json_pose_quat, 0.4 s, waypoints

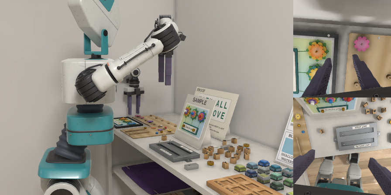R 371 31 304, 0 0 -100, 0 -100 0, 128. L 306 628 45, -1 3 -100, 88 48 0, 50. Base. Camera 59 -1370 448, 16 98 -15, 99 -16 0
{"right": {"position": [0.371, 0.031, 0.304], "rotation": [0.001, -1.000, 0.000, -0.001], "gripper": 0.128}, "left": {"position": [0.306, 0.628, 0.045], "rotation": [0.012, -0.508, -0.861, -0.008], "gripper": 0.050}, "base": [0.000, 0.000, 0.000]}

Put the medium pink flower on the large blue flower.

{"right": {"rotation": [0.001, -1.000, 0.000, 0.000]}, "left": {"position": [0.340, 0.678, 0.040], "rotation": [0.027, -0.561, -0.827, -0.022]}}
